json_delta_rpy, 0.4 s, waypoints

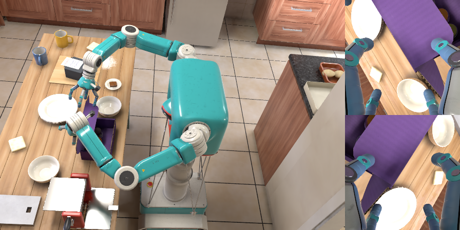R 553 -31 1121, 24 45 -86, 97 -17 18, 104, tips 0 -58 123, 60 0 123, 0 59 123, -59 0 124. L 561 150 1125, 22 -47 -85, -97 -10 -20, 106, tips 0 60 123, 60 0 123, 0 -60 123, -60 0 123. Base. Camera 276 1053 2329, -10 -64 -76, -99 4 11

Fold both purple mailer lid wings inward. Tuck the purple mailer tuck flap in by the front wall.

{"right": {"position": {"x": 0.9, "y": -1.4, "z": -5.4}, "rotation": {"roll": 7.5, "pitch": 0.9, "yaw": -0.4}, "thumb": {"thumb_x": 0.0, "thumb_y": 0.9, "thumb_z": 0.2}, "index": {"index_x": 0.3, "index_y": 0.0, "index_z": -0.1}, "middle": {"middle_x": 0.0, "middle_y": 0.5, "middle_z": 0.5}, "ring": {"ring_x": -0.3, "ring_y": 0.0, "ring_z": 0.0}}, "left": {"position": {"x": 1.2, "y": 2.1, "z": -5.0}, "rotation": {"roll": -7.0, "pitch": 1.4, "yaw": 0.4}, "thumb": {"thumb_x": 0.0, "thumb_y": 0.2, "thumb_z": 0.0}, "index": {"index_x": 0.6, "index_y": 0.0, "index_z": -0.5}, "middle": {"middle_x": 0.0, "middle_y": -0.6, "middle_z": -0.5}, "ring": {"ring_x": -0.1, "ring_y": 0.0, "ring_z": -0.1}}}
